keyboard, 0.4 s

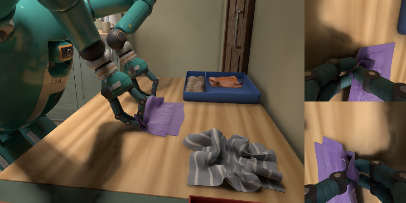R -44 286 683, 51 85 -8, -84 52 14, 0, tips 0 -7 142, 12 7 144, -12 8 145. L -4 285 902, 52 85 -9, 84 -53 -15, 0, tips 0 5 142, 12 -8 145, -12 -7 145. Base. Camera 318, 0 32 95, 100 1 0

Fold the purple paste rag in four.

R> d2 r3 z25 thumb 0 -22 7 index 0 18 5 middle 0 19 5 L> d2 r3 s1 z24 thumb 0 12 3 index 0 -10 2 middle 0 -11 2
